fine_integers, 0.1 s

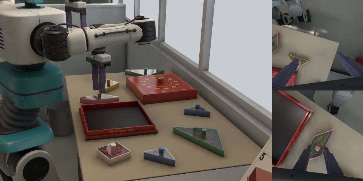R 351 1 67, 0 0 -100, 0 100 0, 40. L 412 296 256, 0 0 -100, 0 100 0, 128. Base. Camera -420 -1229 593, 59 73 -35, 78 -62 2
35130,123,6741,13,31393,8,4002,41173,29647,25563,-11,31410,1,12800,0,0,0

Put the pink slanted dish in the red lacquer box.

35206,136,5338,15,31390,18,4002,41181,29644,25559,-12,31412,0,12800,0,-2,1
